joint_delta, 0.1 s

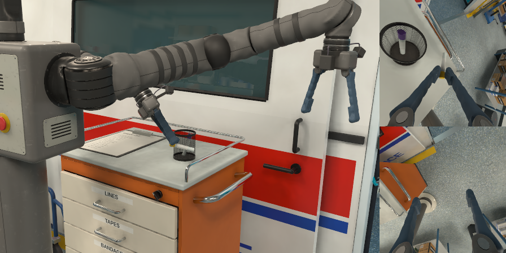R joints 99 21 71 64 36 138 61, 412 -716 1134, 0 0 -100, -35 -94 0, 124. L joints 94 8 -103 99 -101 44 -146, 441 -223 974, 2 -64 -76, -73 -54 43, 13. Camera -664 -887 1351, 85 46 -25, 48 -88 2

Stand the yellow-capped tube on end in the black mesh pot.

L523478547413646637553496
